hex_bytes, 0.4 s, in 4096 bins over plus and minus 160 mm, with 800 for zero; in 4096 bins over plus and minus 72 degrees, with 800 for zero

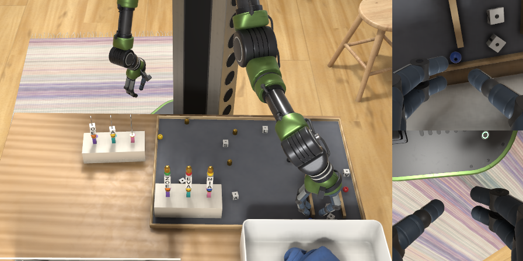R -208 1596 1721, -1 100 0, -62 0 -78, 27, tips 0 -23 145, 12 22 147, -12 22 147. L 337 1211 859, 0 100 0, 96 0 -28, 21, tips 0 20 145, 12 -18 146, -12 -18 146. Base. Camera 2102, 2 73 68, 100 -2 0

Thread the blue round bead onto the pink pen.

800800800800800800C8B80080080080080080080080080085A7D197B7FE811827D5C8007EA7F98008137F980080C7F9800800800
